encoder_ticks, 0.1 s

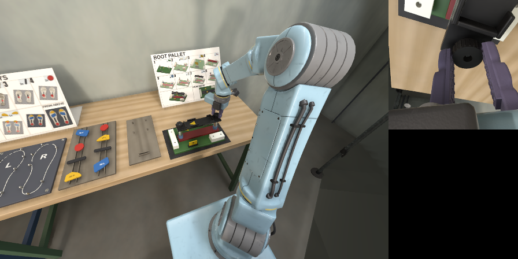R joints 44 20 34 111 -31 62 -141, 478 -131 983, 0 -1 -100, 86 52 0, 26. Torso joints 460. Camera 15 158 1448, 65 -23 -73, -34 -94 0
2552,2280,2436,3307,1692,2754,443,26,460

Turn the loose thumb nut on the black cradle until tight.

2509,2270,2382,3312,1727,2744,677,0,460
